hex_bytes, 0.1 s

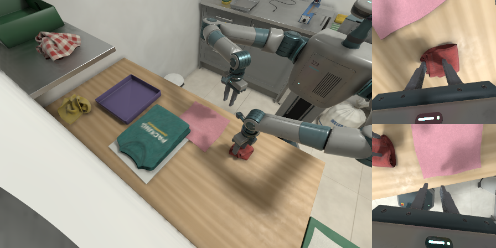R 229 696 634, 0 100 0, -54 0 84, 38. L 269 796 387, 0 100 0, 85 0 53, 50. Base. Camera 839, -1 82 57, 100 1 0

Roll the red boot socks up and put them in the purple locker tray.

800800800800800800B4E7F58067728008008009C5800800800
